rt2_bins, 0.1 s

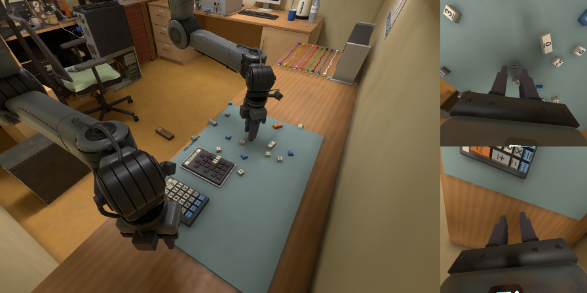R 348 -270 100, 0 0 -100, 87 49 0, 28. L 337 195 47, 0 0 -100, 71 -70 0, 28. Base. Camera 526 -348 537, -35 61 -71, 85 52 2

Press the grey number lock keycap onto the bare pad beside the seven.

0 128 128 128 128 128 128 179 128 128 124 128 128 128 179 128 128 128
